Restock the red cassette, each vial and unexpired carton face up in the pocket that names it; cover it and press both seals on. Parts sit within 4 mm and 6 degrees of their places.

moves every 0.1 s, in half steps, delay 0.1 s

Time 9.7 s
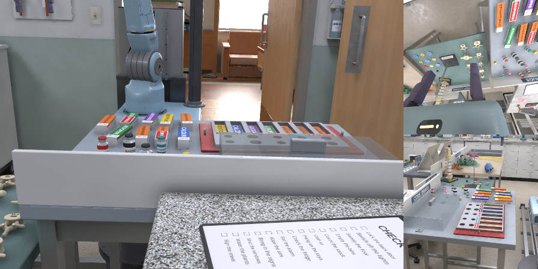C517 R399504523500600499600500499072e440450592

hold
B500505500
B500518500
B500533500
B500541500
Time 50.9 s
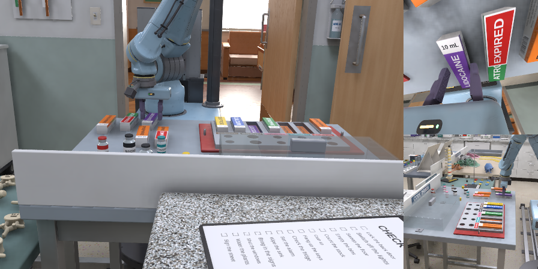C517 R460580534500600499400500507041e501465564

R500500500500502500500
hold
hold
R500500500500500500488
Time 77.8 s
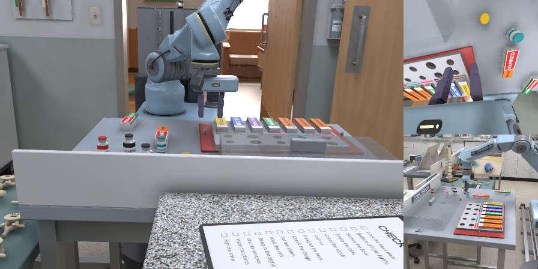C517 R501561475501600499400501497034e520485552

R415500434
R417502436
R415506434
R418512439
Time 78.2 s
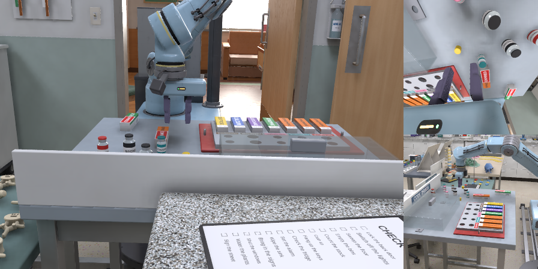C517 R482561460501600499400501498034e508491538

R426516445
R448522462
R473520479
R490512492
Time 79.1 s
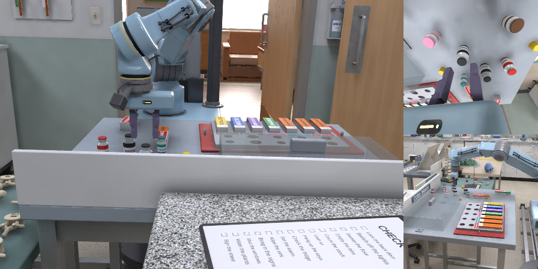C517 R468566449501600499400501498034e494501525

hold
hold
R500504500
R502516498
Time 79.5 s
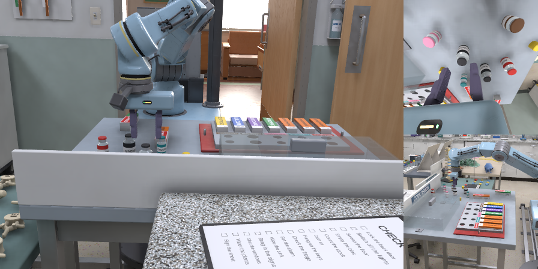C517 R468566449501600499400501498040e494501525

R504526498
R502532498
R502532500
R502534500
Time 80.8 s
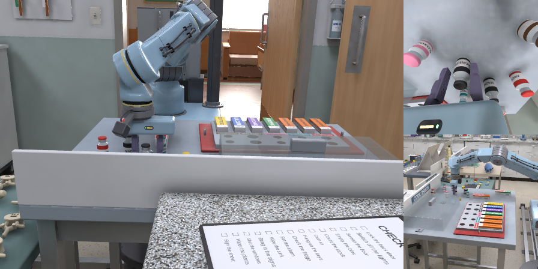C517 R469579449501600499400501498037e496507523

hold
R500498500
R500482500
R504460502
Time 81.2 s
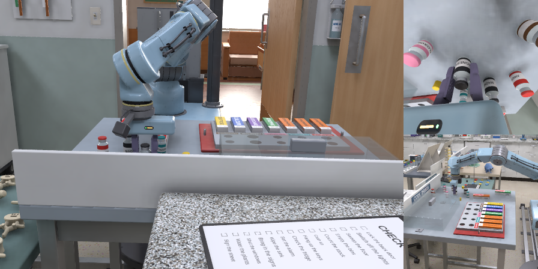C517 R469579449501600499400501498027e496507523

R523444517
R549440534
R570452549
R582468559
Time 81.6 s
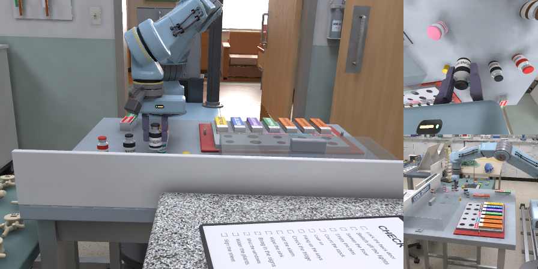C517 R476567454501600499400501498027e500500528

R585484564
R587494564
R586498562
R587498564e559478563
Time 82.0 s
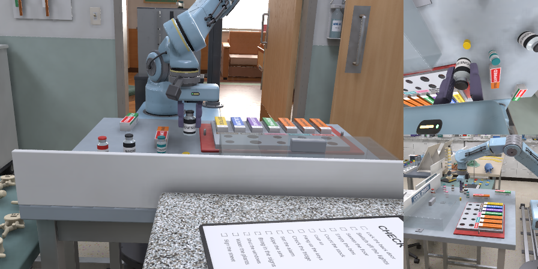C517 R495564468501600499400501498027e513490542

R587500564500502500500
R588502562
R586502562
R585504564
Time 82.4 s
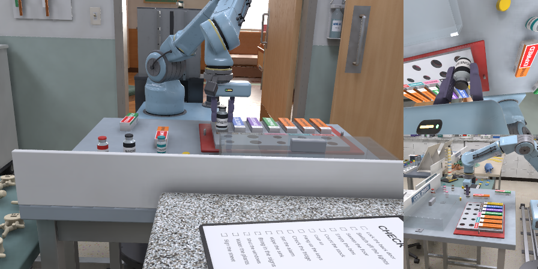C517 R514564482501600499400501499027e525486556

R584512561
R578522555
R558530542
R531534523
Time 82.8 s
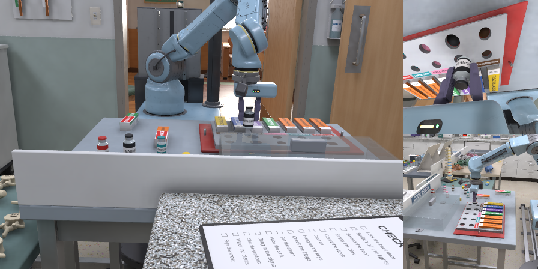C517 R531568495501600499400501499027e534484568

R510524508
R504510502
hold
hold
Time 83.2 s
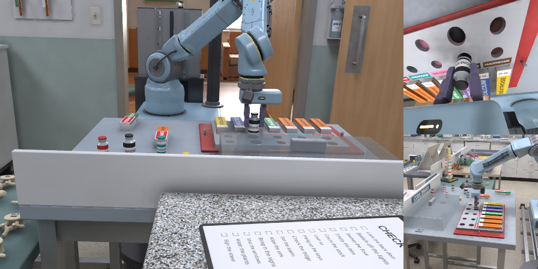C517 R534572497501600499400501499027e536486570

hold
R500502500
R500504500
R498508500
R498510500
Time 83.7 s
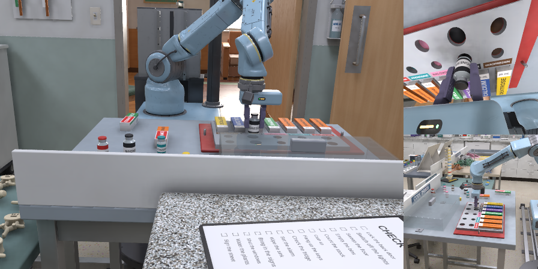C517 R534573496501600499400501499027e536486570

R500510500
R502510500
R500512500
R500512500
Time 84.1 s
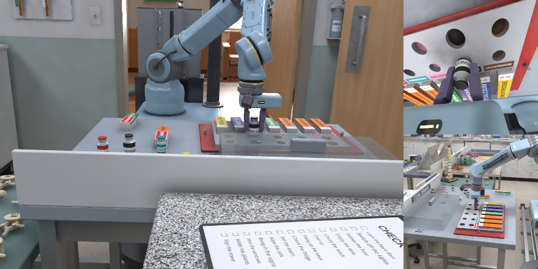C517 R534575496501600499400501499027e537487569

R500510500
R500510500
hold
R498502500
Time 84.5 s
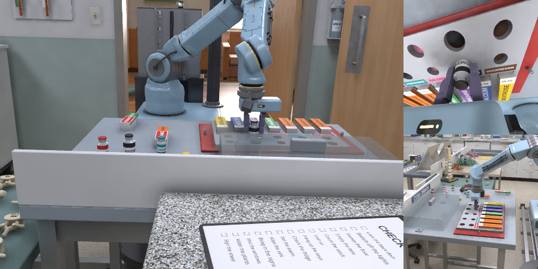C517 R534577496501600499400501499027e538488569

hold
hold
R500502500500500500512
hold
hold
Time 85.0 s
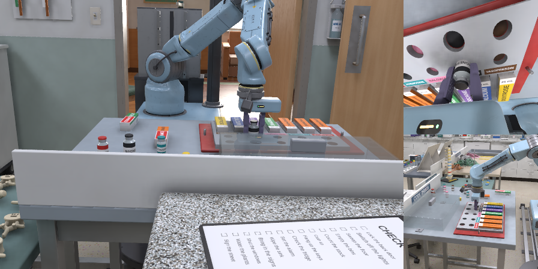C517 R534577496501600499400501499028e538488569

hold
hold
R498498500
R498494500
R498480500
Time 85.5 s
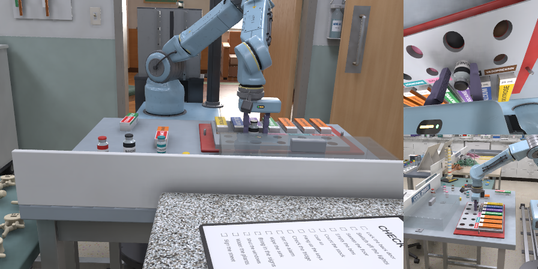C517 R534577496501600499400501499039e538488569

R498462500
R488442496
R476428489
R451440480500502500500
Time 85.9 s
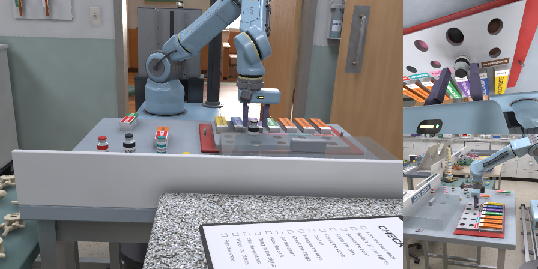C517 R532570496501600499400501499039e535484570

R423464471
R409482464502504500500e468496463
R403490462
R405496462500502500500
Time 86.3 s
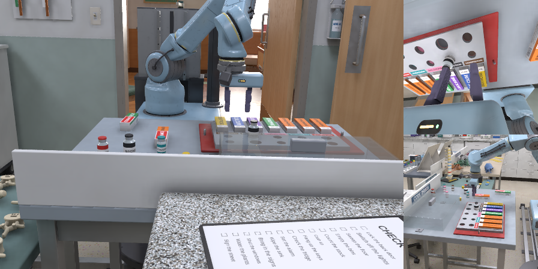C517 R518560490501600499400501501039e527480566

R405498462
R407500464500502500500
R407500464
R405500464500504500500
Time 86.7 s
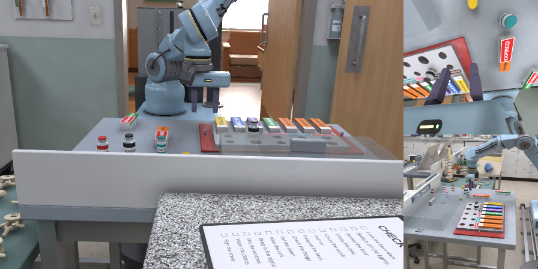C517 R497559482501600499400501502039e519481555

R403500464
R405502462498502502500
R407506462498502502500
R409512466500502500500
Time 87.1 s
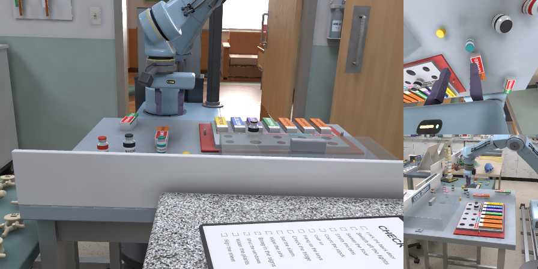C517 R476560474501600499400501504039e508483545

R413516468500502500500
R435524475500502500500
R465528485
R484520493
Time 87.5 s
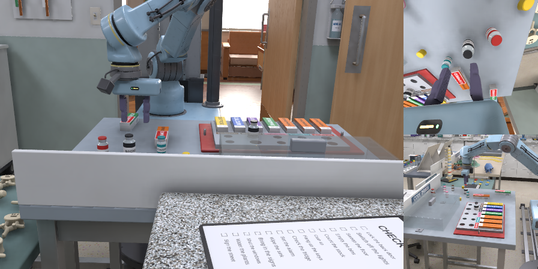C517 R458563467501600499400501506039e497489535

R494506498
hold
R500500500
R500502500
R500510500
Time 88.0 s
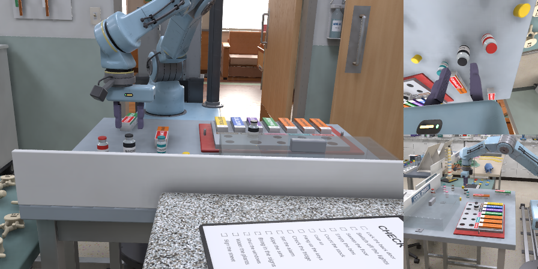C517 R456566466501600499400501506039e496490533

R502522498e510516492
R502530498
R502532500
R500532500
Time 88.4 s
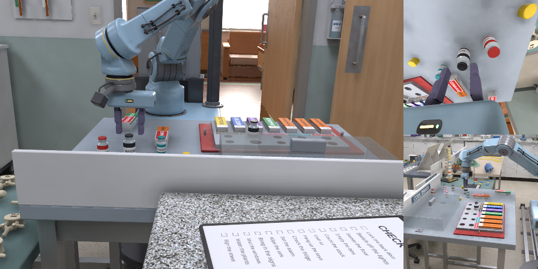C517 R457570466501600499400501506039e497493532

R500532500
R502530500
R502528500
R500518500
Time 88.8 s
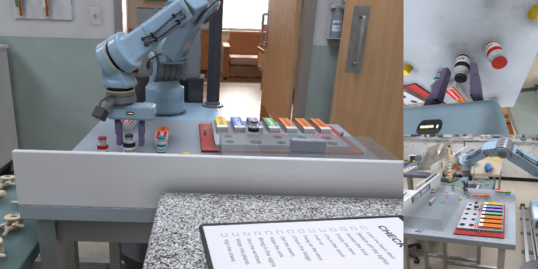C517 R457577466501600499400501506039e498496530

hold
hold
hold
R500500500500500500486
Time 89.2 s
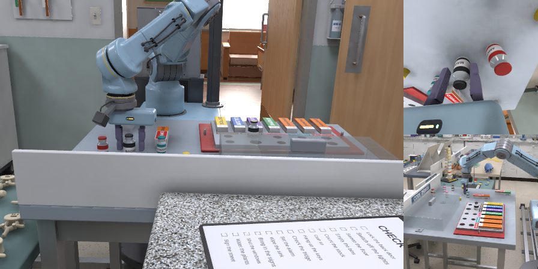C517 R457579466501600499400501506039e498497529

hold
hold
hold
R502498500
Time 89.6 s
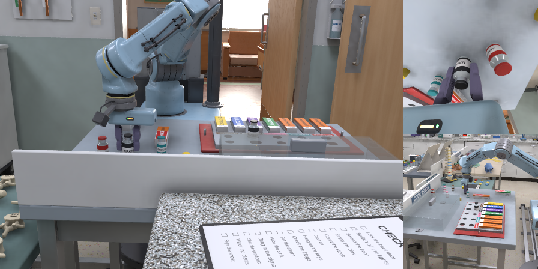C517 R457579466501600499400501506027e498497529

R502482500
R504460500
R524442505
R554432512
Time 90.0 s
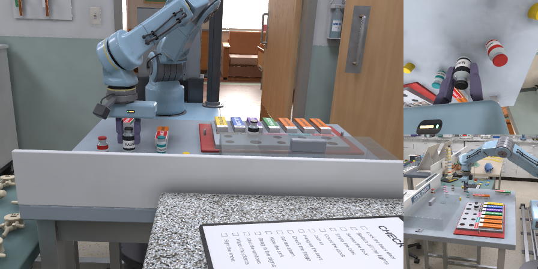C517 R458573466501600499400501506027e498495530

R579442519
R593464524
R603482524500498500500
R607490526
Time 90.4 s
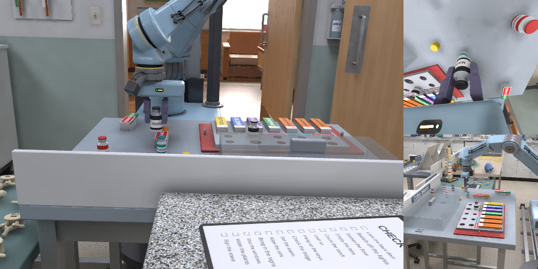C517 R475563470501600499400501506027e506487540

R605496526
R605500526
R607500526500498500500
R605502526
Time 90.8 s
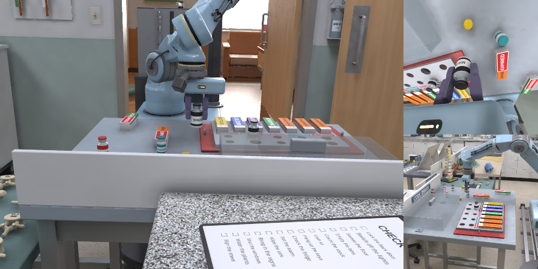C517 R499562476501600499400501505027e518485550

R605504526
R607508526e549512536
R601518524
R595530522500498500500
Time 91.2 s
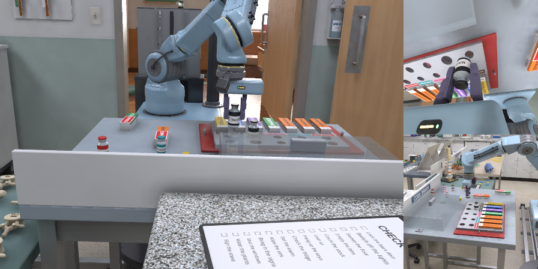C517 R522563482501600499400501504027e528486559

R565538517
R536542509
R512528502
hold
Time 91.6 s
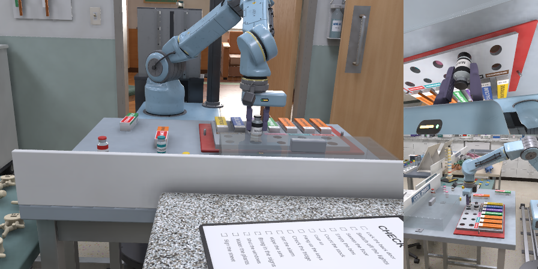C517 R534571485501600499400501503027e535491562

hold
hold
hold
R498502500
R498506498
